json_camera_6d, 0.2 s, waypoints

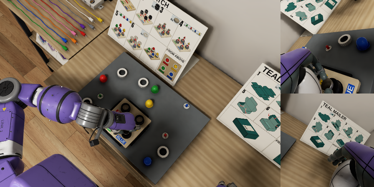R 183 284 659, 0 42 91, 77 -58 26, 96, tips 15 -12 123, 21 106 124, 4 106 125, -13 107 122. L -54 145 954, 1 41 91, -99 15 -6, 10, tips 18 -28 106, 18 -63 108, 7 -44 65, -10 -42 58. Base. Camera 987, 0 -42 -91
{"right": {"position": [0.183, 0.284, 0.659], "rotation": [-0.633, -0.703, 0.325, 0.774, -0.577, 0.261], "gripper": 0.096, "thumb": [0.015, -0.012, 0.123], "index": [0.021, 0.106, 0.124], "middle": [0.004, 0.106, 0.125], "ring": [-0.013, 0.107, 0.122]}, "left": {"position": [-0.054, 0.145, 0.954], "rotation": [0.167, 0.899, -0.405, -0.986, 0.154, -0.063], "gripper": 0.010, "thumb": [0.018, -0.028, 0.106], "index": [0.018, -0.063, 0.108], "middle": [0.007, -0.044, 0.065], "ring": [-0.010, -0.042, 0.058]}, "base": [0.000, 0.000, 0.000]}

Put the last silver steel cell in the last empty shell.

{"right": {"position": [0.183, 0.284, 0.659], "rotation": [-0.633, -0.703, 0.325, 0.774, -0.577, 0.260], "gripper": 0.096, "thumb": [0.015, -0.012, 0.123], "index": [0.021, 0.106, 0.124], "middle": [0.004, 0.106, 0.125], "ring": [-0.013, 0.107, 0.122]}, "left": {"position": [-0.053, 0.148, 0.954], "rotation": [0.162, 0.897, -0.411, -0.987, 0.150, -0.062], "gripper": 0.006, "thumb": [0.018, -0.030, 0.105], "index": [0.019, -0.059, 0.106], "middle": [0.007, -0.045, 0.065], "ring": [-0.010, -0.042, 0.058]}, "base": [0.000, 0.000, 0.000]}
